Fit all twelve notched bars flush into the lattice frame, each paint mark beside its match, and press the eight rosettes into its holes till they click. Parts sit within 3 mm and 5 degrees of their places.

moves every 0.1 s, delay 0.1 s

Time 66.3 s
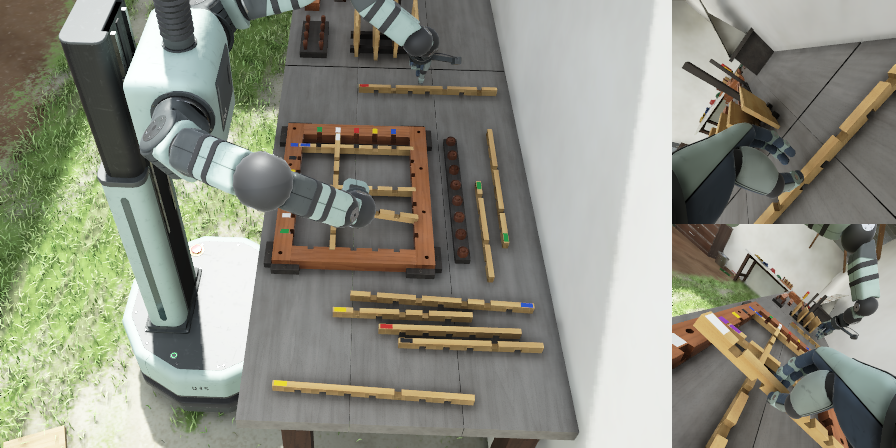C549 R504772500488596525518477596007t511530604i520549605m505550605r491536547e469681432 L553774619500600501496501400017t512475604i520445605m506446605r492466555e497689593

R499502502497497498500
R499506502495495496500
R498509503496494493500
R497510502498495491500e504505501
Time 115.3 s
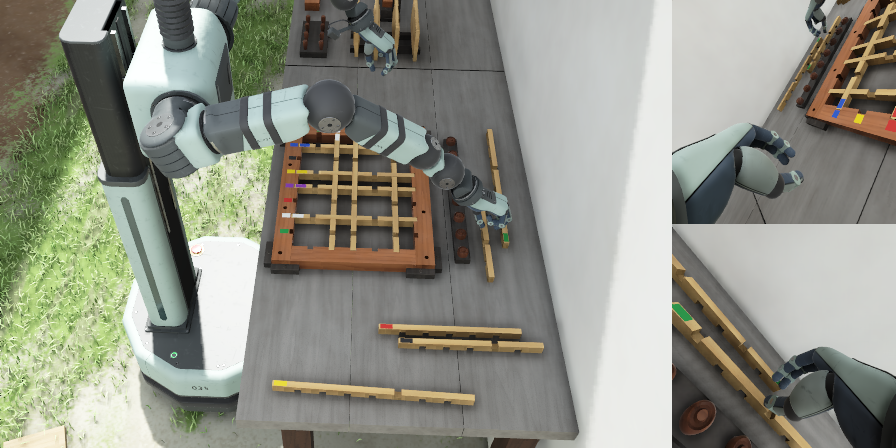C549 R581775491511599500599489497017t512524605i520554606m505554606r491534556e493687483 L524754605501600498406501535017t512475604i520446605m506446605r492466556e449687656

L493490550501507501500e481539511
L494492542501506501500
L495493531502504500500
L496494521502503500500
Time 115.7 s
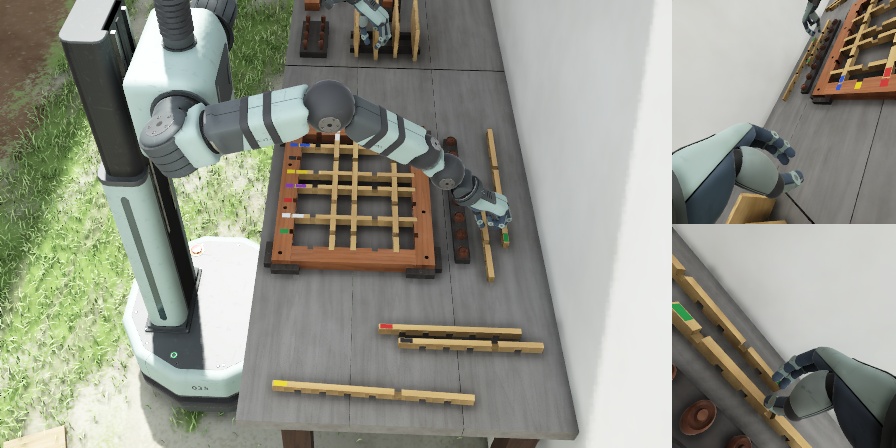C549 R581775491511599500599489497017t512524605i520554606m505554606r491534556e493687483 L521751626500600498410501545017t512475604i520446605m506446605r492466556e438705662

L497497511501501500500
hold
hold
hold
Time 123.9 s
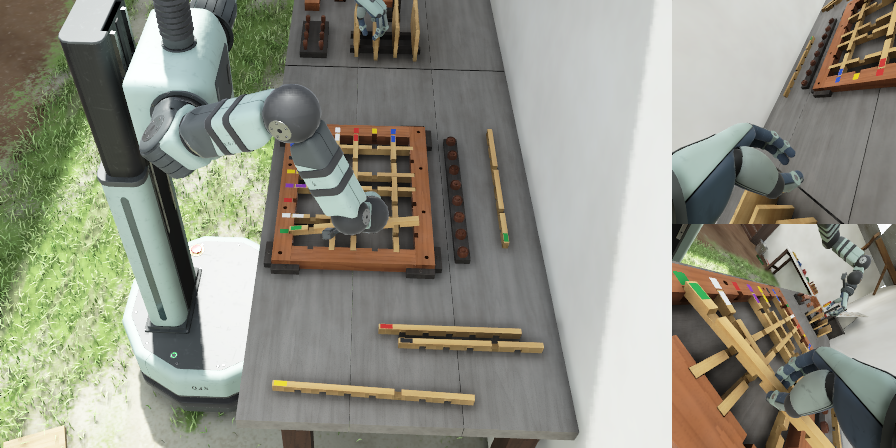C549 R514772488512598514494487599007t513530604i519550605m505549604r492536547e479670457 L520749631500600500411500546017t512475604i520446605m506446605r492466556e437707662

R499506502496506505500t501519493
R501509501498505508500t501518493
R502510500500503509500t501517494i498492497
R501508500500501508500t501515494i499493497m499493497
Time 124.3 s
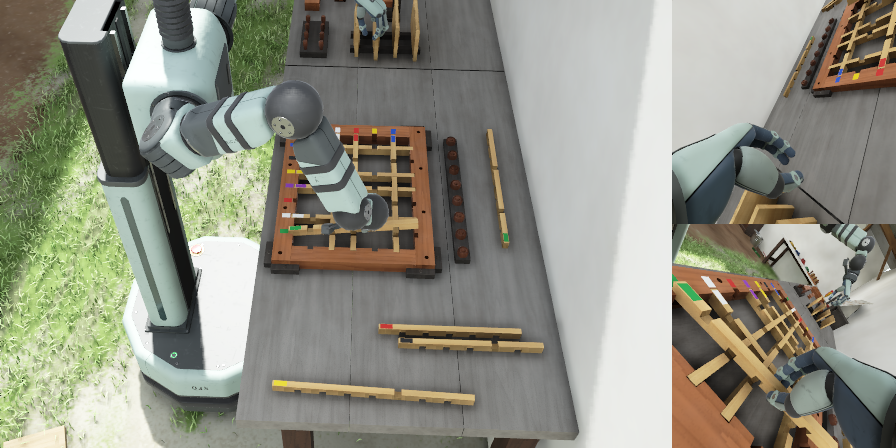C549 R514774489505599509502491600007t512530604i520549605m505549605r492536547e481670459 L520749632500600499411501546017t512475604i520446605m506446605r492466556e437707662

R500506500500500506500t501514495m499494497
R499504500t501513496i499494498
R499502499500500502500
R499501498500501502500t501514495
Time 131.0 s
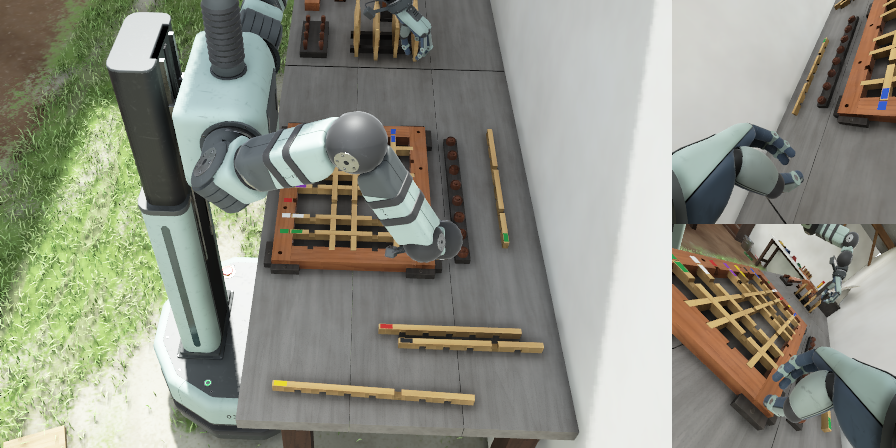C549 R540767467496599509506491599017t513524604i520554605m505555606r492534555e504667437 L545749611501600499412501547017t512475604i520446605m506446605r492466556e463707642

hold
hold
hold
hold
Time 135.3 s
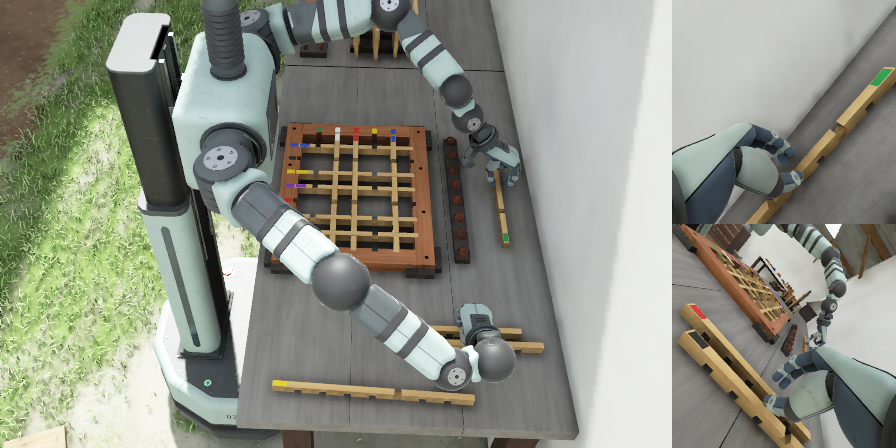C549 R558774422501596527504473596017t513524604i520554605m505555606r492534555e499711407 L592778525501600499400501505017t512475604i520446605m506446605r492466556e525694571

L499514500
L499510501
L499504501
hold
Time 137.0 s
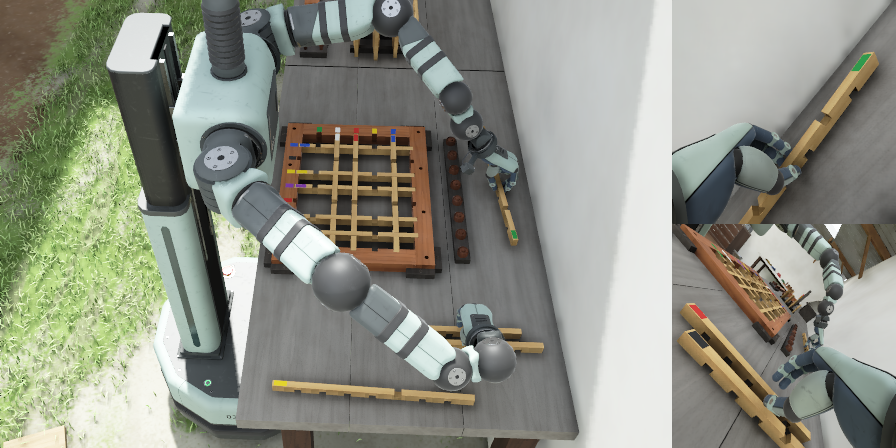C549 R558774422501596527504473596017t513524604i520554605m505555606r492534555e499711407 L592780525501600499400501505006t513469603i520450604m504451604r492466551e526696570

L488461502499509500500t502473486i498514494r500500498e493476519
L472470503499523501500t502476488i498513495m499513493r500500498e490479539
L459482505499534501500t501476489i498513495m504511494r500499498e487484549
L454492505498538501500t501477489
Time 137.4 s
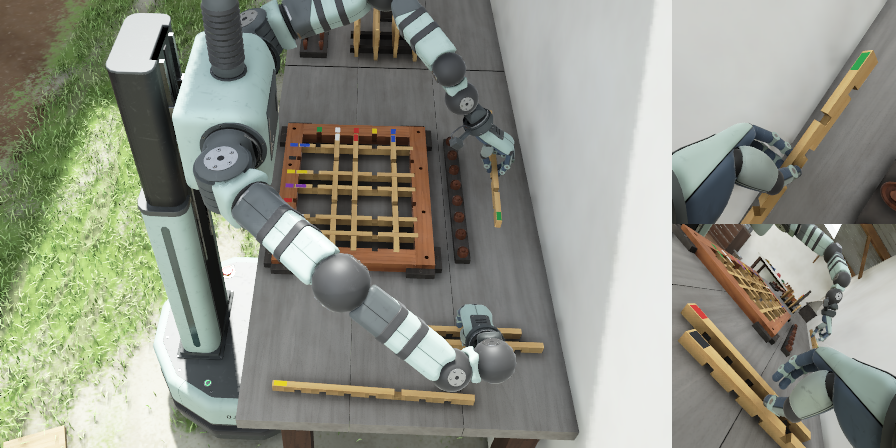C549 R558774422501596527504473596017t513524604i520554605m505555606r492534555e499711407 L584766525501600498404501527006t514469603i520450605m501452604r492466549e522686579

L453498504498539501500t500478490i497512496
L453500503499540502500t500479491i497511496m501511495r500499499
L453499503499540502500t499480491m500510495
L454499504499540502500t499481492i499510496r500499499
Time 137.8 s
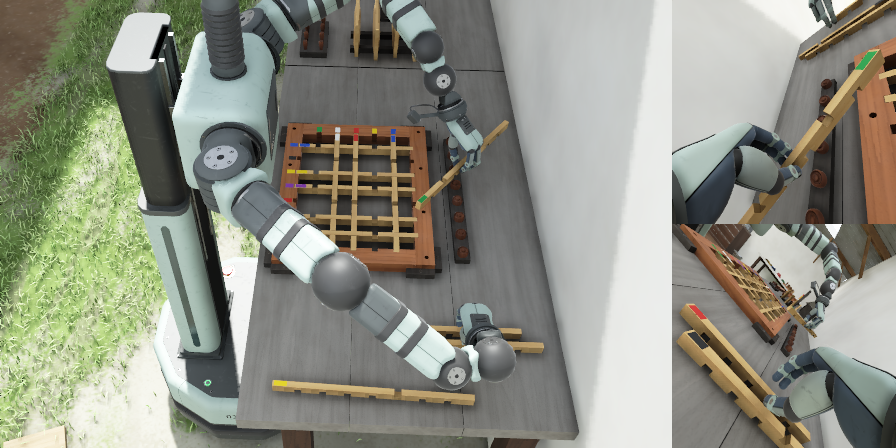C549 R558774422501596527504473596017t513524604i520554605m505555606r492534555e499711407 L565764526498600497433501574007t514470604i519450605m505451605r492465548e516683597

L453499504499540502500t499482493m500509496
L453500504499539502500e496501509
R499499501 L453499504500539502500i498509497e498499504
L454499503500539502500i498507497
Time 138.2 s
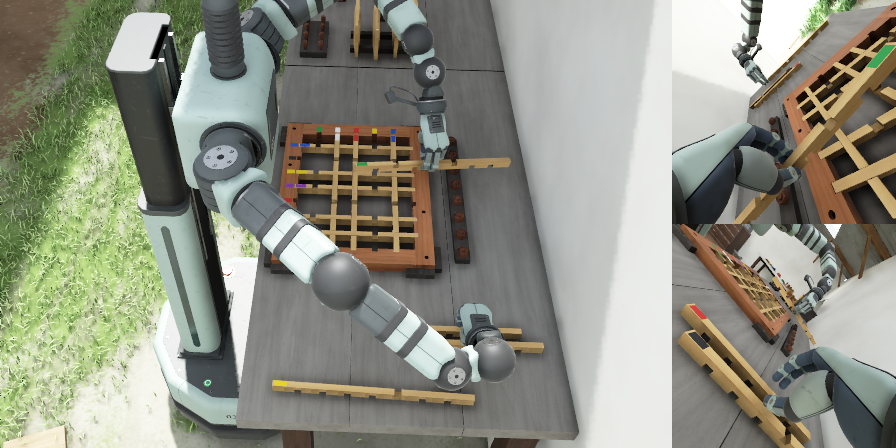C549 R558774422501596527504473596017t513524604i520554605m505555606r492534555e499711407 L546764527494600498484501599007t512470604i520451604m506450605r492464547e512682604

L454499503500539502500t501482493m499509496
L454499503501539502500
L453499503501539502500t501483493i500506498m498508496
L453499503501539502500t502482493i499507498m498509496
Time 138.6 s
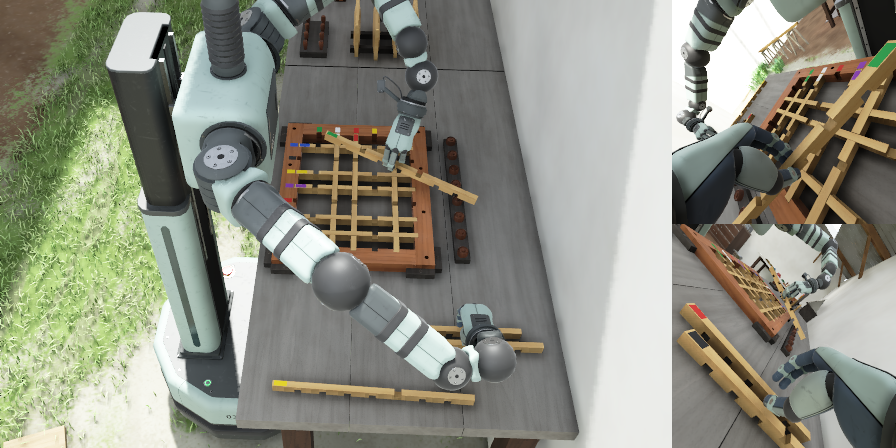C549 R558774422501596527504473596017t513524604i520554605m505555606r492534555e499711407 L526764528492600502540501592007t511470604i519451604m506450605r492464547e512679601

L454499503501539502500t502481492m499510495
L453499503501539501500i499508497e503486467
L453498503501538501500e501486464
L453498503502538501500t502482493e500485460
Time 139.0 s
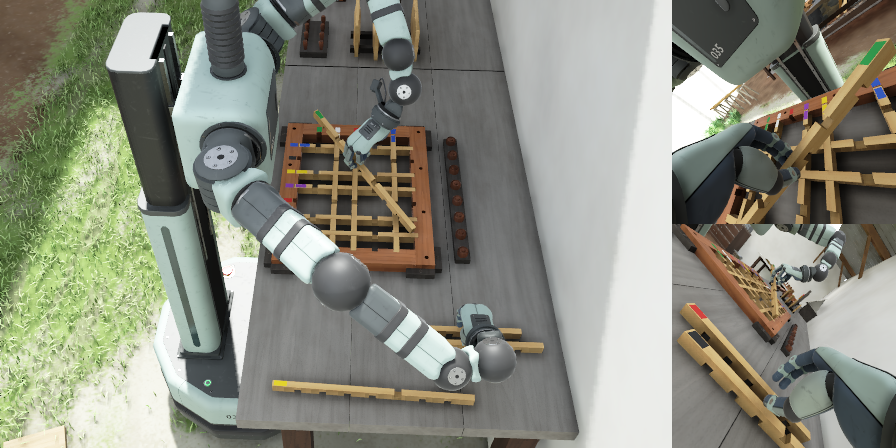C549 R558774422501596527504473596017t513524604i520554605m505555606r492534555e499711407 L507764529493599508583501556007t511470604i519451605m506450605r492464547e513672589

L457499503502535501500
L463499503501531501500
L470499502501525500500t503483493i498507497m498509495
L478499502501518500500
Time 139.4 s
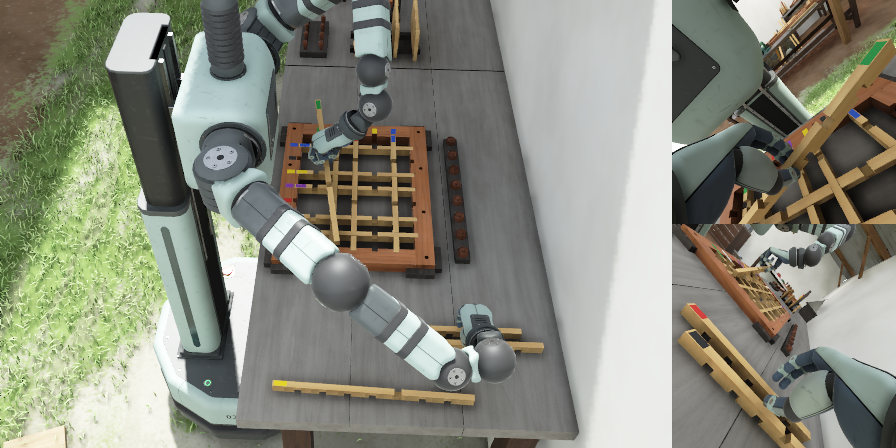C549 R558774422501596527504473596017t513524604i520554605m505555606r492534555e499711407 L490763530497599513600501510007t511470604i520451605m506450605r492464547e512666573

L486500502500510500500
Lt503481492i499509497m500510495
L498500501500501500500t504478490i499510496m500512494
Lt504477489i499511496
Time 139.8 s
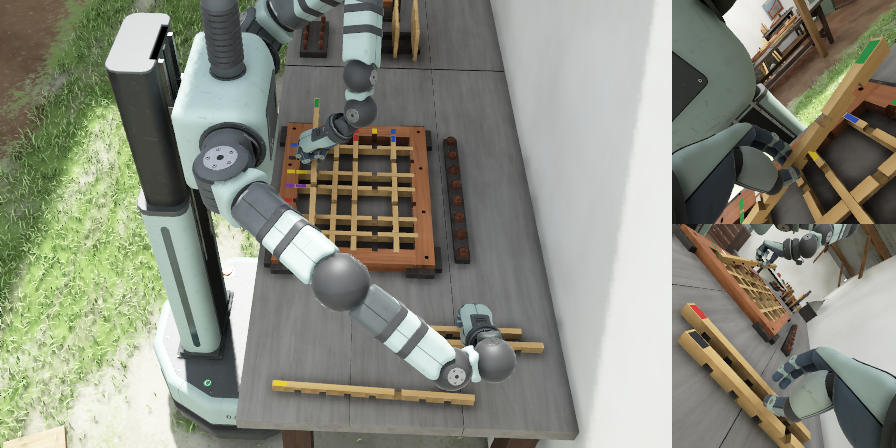C549 R558774422501596527504473596017t513524604i520554605m505555606r492534555e499711407 L485763530499599514600501497007t511470604i519450605m505450605r492464547e511663566

hold
Lt504478490
L499499501
Lt503479491i498510496
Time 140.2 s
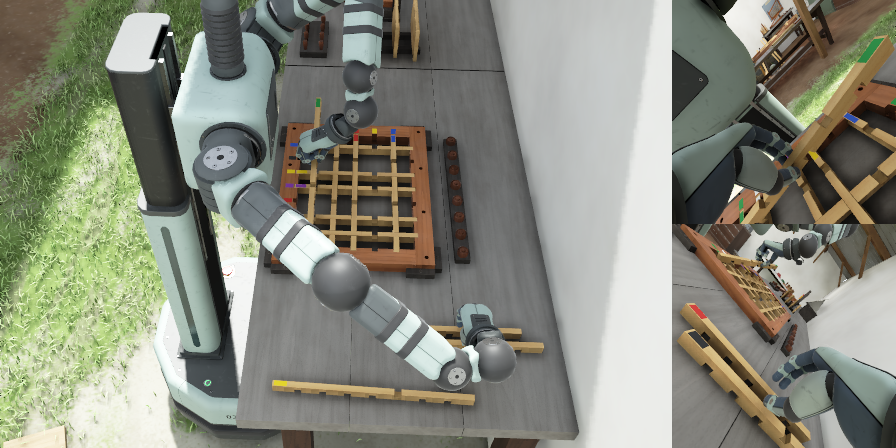C549 R558774422501596527504473596017t513524604i520554605m505555606r492534555e499711407 L485763530499599514600501497007t512469604i520451605m506450605r492464547e511663566

Lt503480491m499511494
L500498500497501503500t503480492m499511495
L501494497494502507500t503481492i498509497
L501495497494502507500
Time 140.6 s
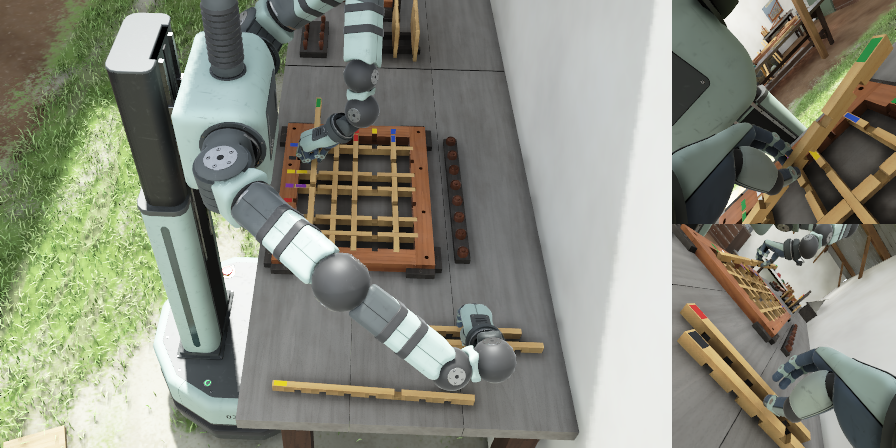C549 R558774422501596527504473596017t513524604i520554605m505555606r492534555e499711407 L486762529496599511600504496007t512470604i520451605m506450605r492464547e511664566

L500501499
L499507500499501501500
L499511500
L499510500t503482493m499510495
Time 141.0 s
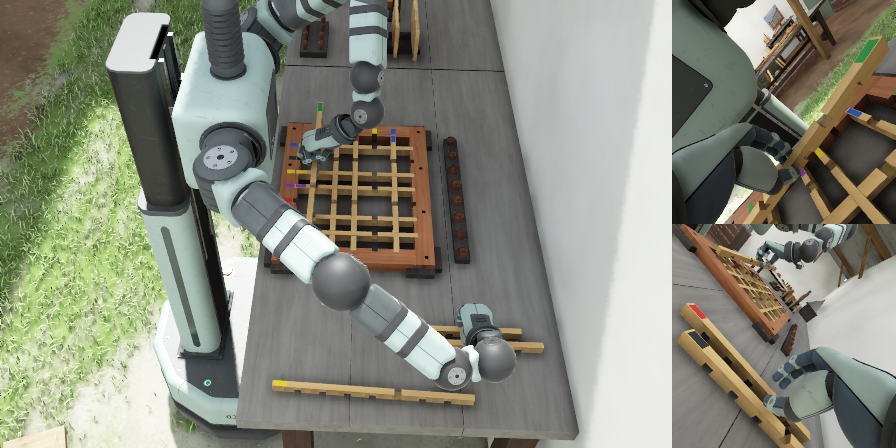C549 R558774422501596527504473596017t513524604i520554605m505555606r492534555e499711407 L486764528491599507599509493007t512470604i520450605m505450605r492464547e512666568

L499506501500499500500
L500503501500498500500i499509497
L500501502500497500500t503482493i499508497
L499501501500497500500
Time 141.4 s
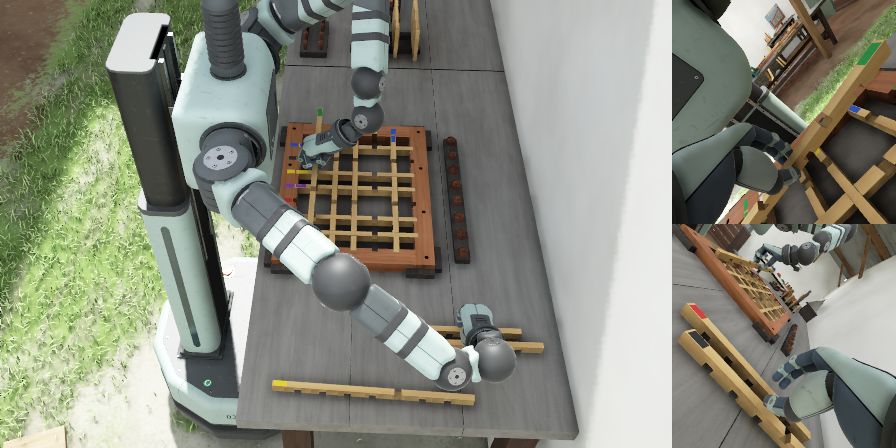C549 R558774422501596527504473596017t513524604i520554605m505555606r492534555e499711407 L486766528491599507599509495007t512470604i520451605m505451605r492464547e514668566

L499500501500497500500
L499500501500497499500
L499500501500497499500
L499500501499497500500
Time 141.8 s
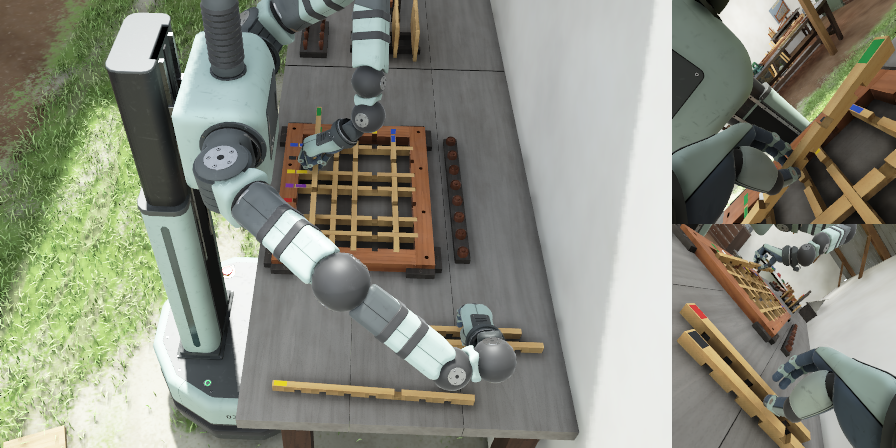C549 R558774422501596527504473596017t513524604i520554605m505555606r492534555e499711407 L486766528491599507600509500007t512470604i520451605m505450605r492464547e514668568

L499500501499496500500
L500500501500496500500
L500501501500497500500
L499500501500498500500
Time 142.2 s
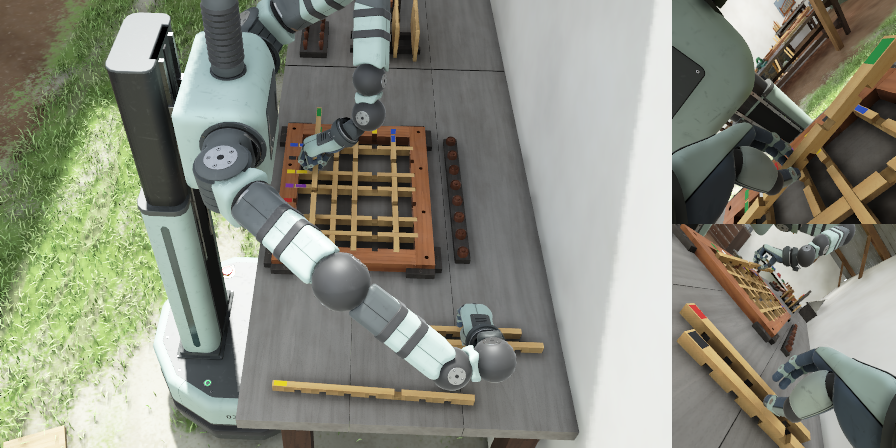C549 R558774422501596527504473596017t513524604i520554605m505555606r492534555e499711407 L486767528491599506599509505007t511470604i520451605m505450605r492464547e515669570

L499500501t505481492
hold
hold
hold
L498505502497502497500
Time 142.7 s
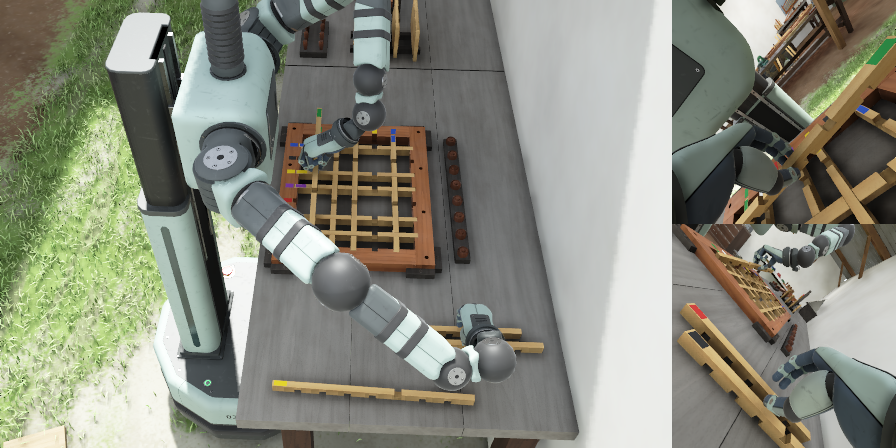C549 R558774422501596527504473596017t513524604i520554605m505555606r492534555e499711407 L486767528491599506599509506007t511470604i520451605m505450605r492464547e515669571

L496511503493504495500
L496516504490505497500
L497517505488504499500
L499515504489502500500i498509497e508514513
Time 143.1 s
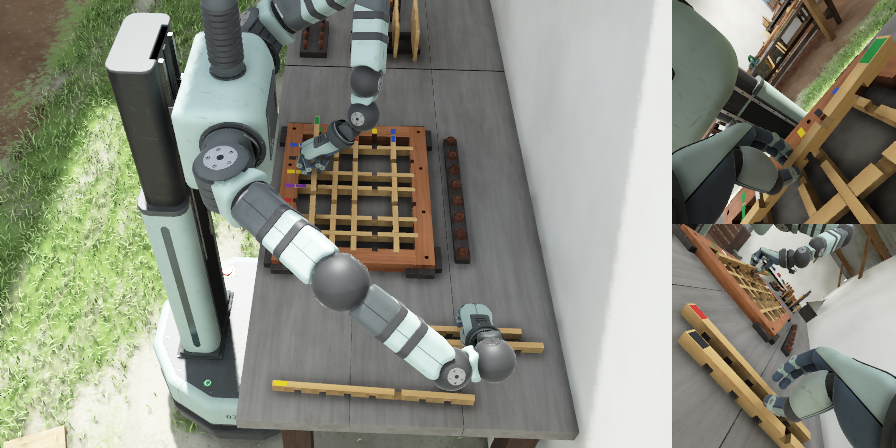C549 R558774422501596527504473596017t513524604i520554605m505555606r492534555e499711407 L485773529495600494600505499007t512470604i520451605m505450605r492464547e516671572

L499512503492500500500
L499508502495499500500
L499504501
L500502501499501500500
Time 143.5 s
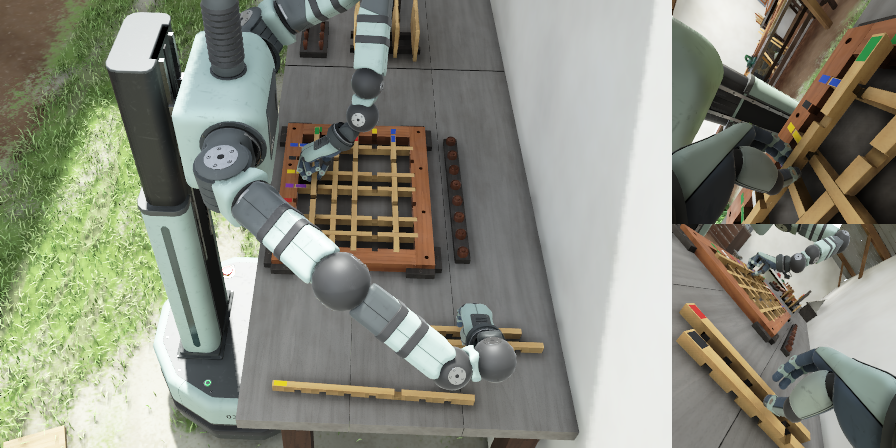C549 R558774422501596527504473596017t513524604i520554605m505555606r492534555e499711407 L485777529495599486600505499007t512470604i519451605m505450605r492464547e518675575

L501501501499501500500
L502501501499501500500
L502501501499501500500
L501501501
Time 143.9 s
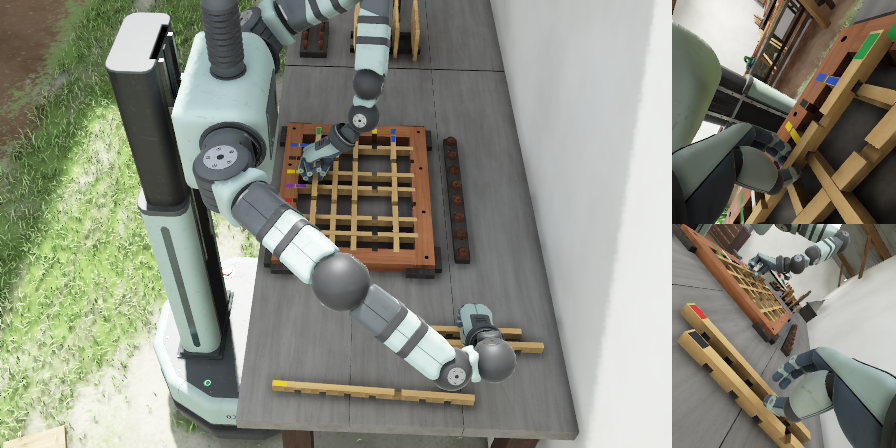C549 R558774422501596527504473596017t513524604i520554605m505555606r492534555e499711407 L486777529494599485600505497007t512470604i519451605m505450605r492464547e518675576

L501501501499501500500
L502501501
L503501501500501499500
L501501501501500499500
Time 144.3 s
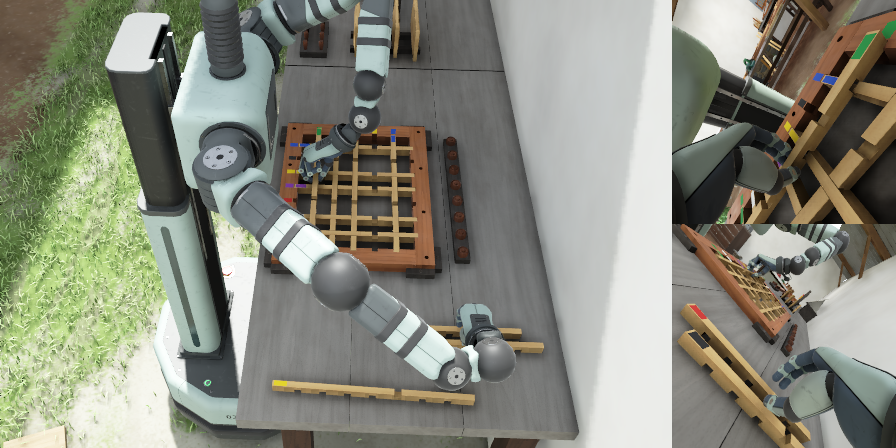C549 R558774422501596527504473596017t513524604i520554605m505555606r492534555e499711407 L486778530494599484600506495007t512469603i519450605m505450605r492464547e518676575

L498501501501498499500
hold
hold
L498500501
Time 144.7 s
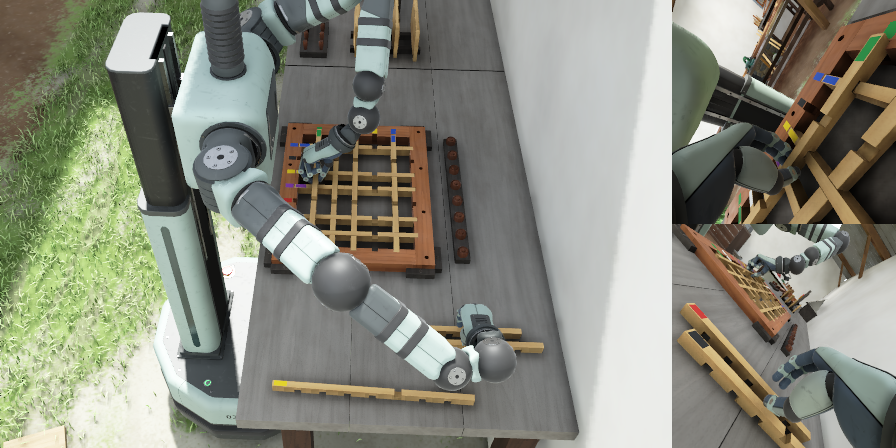C549 R558774422501596527504473596017t513524604i520554605m505555606r492534555e499711407 L486778530495599485600505497007t512469603i519450605m505450605r492464547e518676575

hold
hold
hold
L499501502
L499503502
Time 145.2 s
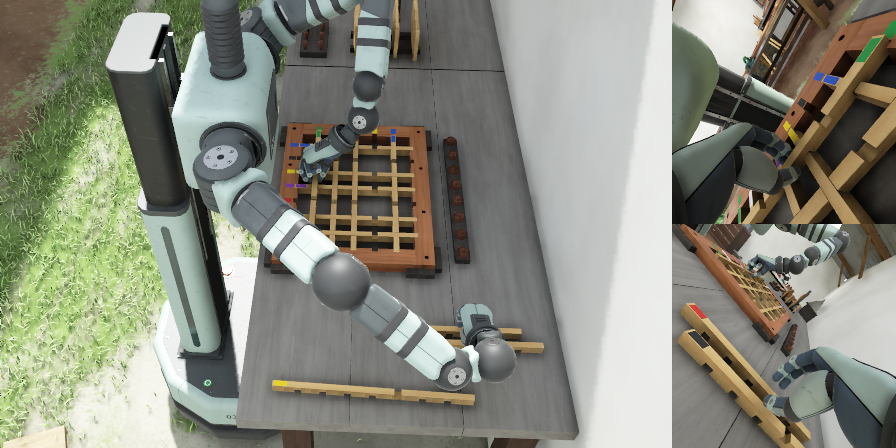C549 R558774422501596527504473596017t513524604i520554605m505555606r492534555e499711407 L486778530495599485600505497007t512469603i519450605m505450605r492464547e518676575

L499505501
L499505501
L499505501
L499504501
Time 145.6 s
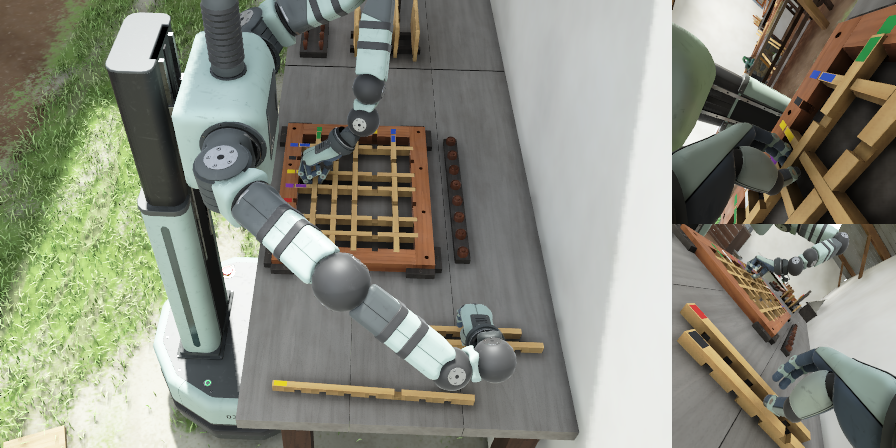C549 R558774422501596527504473596017t513524604i520554605m505555606r492534555e499711407 L486780530495599485600505497007t512469604i519450605m505450605r492464547e519677574

hold
L500502501
hold
Lt504481492i498510495m500511494
hold
Lt504480492i499510496
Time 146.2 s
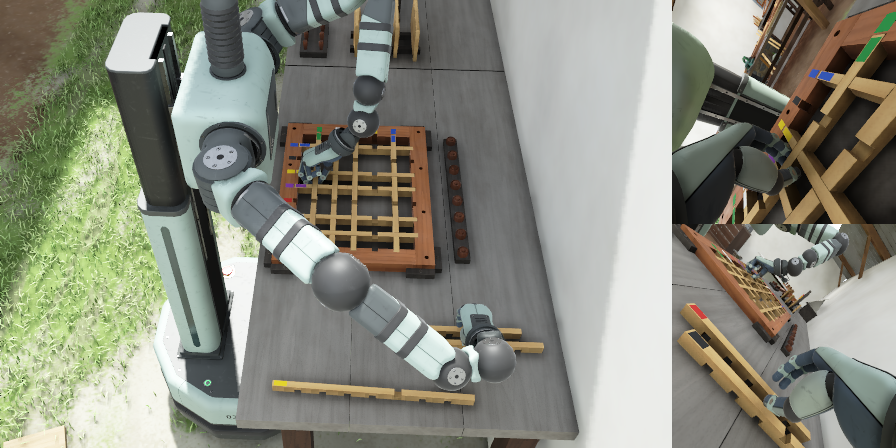C549 R558774422501596527504473596017t513524604i520554605m505555606r492534555e499711407 L486781530495599485600505497007t512470604i519451605m505450605r492464547e520678574

R499500501 Lt503484494i499508497m499509496
R498505500500499500500 Lt501494498i500503499m499503499
R496511499 Lt500501500i499500500m499500500
R496516498 Li500499500m500499500
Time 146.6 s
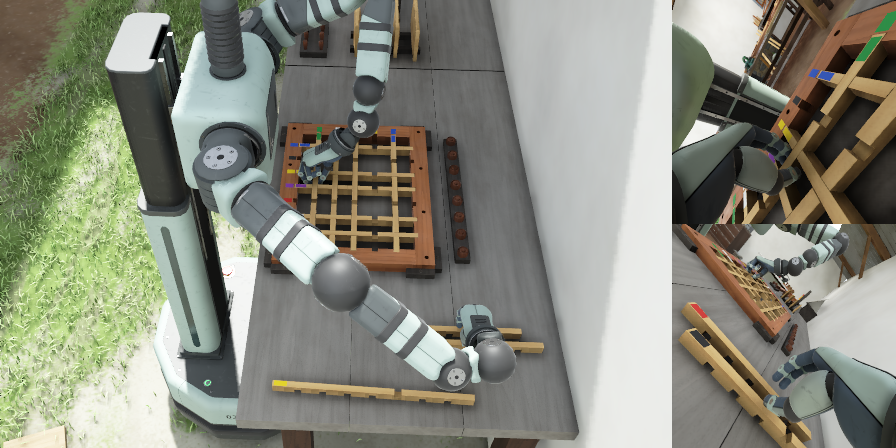C549 R558776422501596527503473596017t513524604i520554605m505555606r492534555e499713407 L486781530495599485600505497008t512470604i519450604m506450605r492464547e520678574

R497517499501500499500 Lt500501500i500499500m500499500
R498514500 Li500499500m500499500
R498510501 L499500501t500502500i500498500m500498500
hold
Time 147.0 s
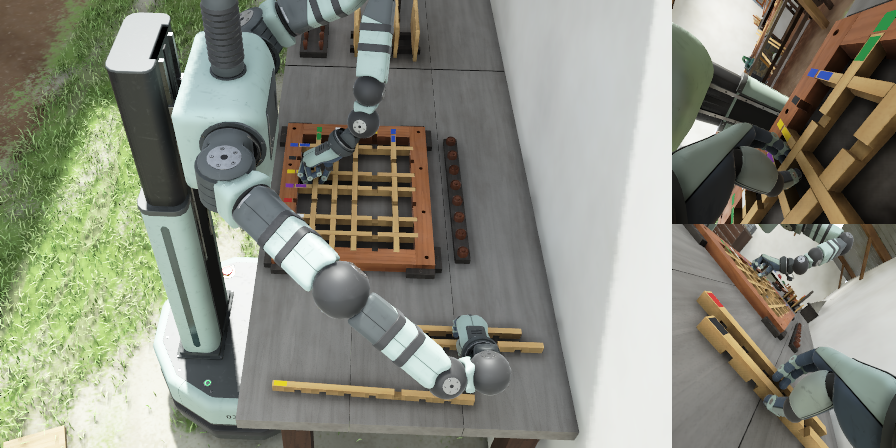C549 R557782421501596528503472596017t513524604i520554605m505555606r492534555e499717408 L486781530495599485600505497011t512472604i519449605m506448605r492464547e520678574

R499501502
R499499501 Lt501502500r500501502
Lm500499500r500502505
Li501499500r500502506
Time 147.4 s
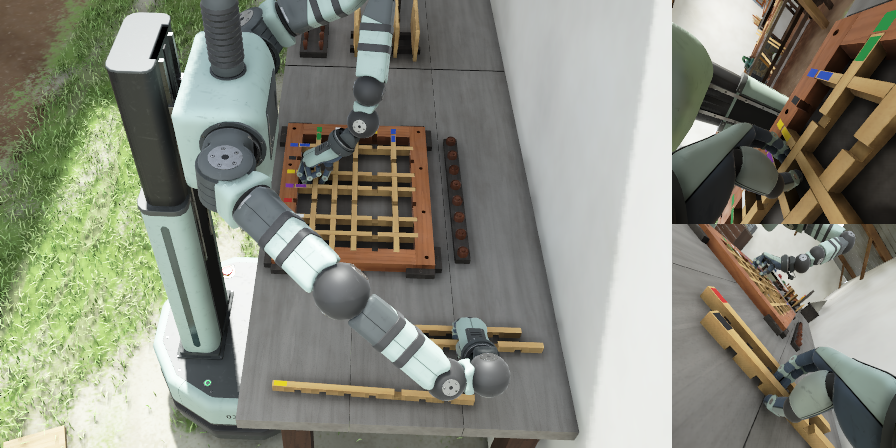C549 R557784421501596528502472596017t513524604i520554605m505554606r492534555e499719408 L486781530495599485600505497015t512474604i519447605m506447605r492465548e520678574

Lt500501501i501499501r500501505
Rt500502500i500498500m500498500 L499498501r500500504
Rt500505500i500495500m500494500 L499491501m499500500
Ri500495500 L500483501501499500500
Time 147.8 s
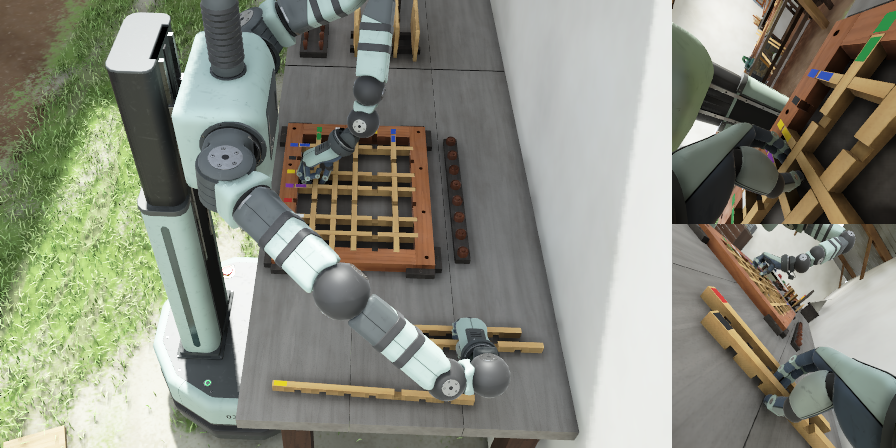C549 R557784421501596528503472596016t513525604i520553605m505554606r492534555e499719408 L486781530495599485600505497017t512475605i520446606m506446605r492466554e520678574

Rt500503500i500498500m500498500 L502473505501496500500
Rt501509497i499496498m500496497r500500499 L506468511500490500500
Rt502520492i498491496m500491495r500500497 L514472522501480500500
Rt503526488i498488495m499488494 L522480532502470500500e472494566
